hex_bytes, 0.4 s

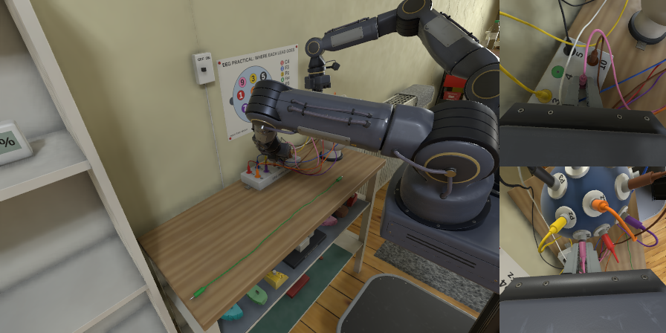R 252 335 1027, 5 99 -13, 39 -14 -91, 10. L 86 513 939, 30 73 61, 89 0 -45, 11. Base. Camera 577, -5 50 86, 100 9 0

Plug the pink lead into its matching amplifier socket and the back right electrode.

7F08017F5800800800FFF80D7F47FD800800800FFF800800800
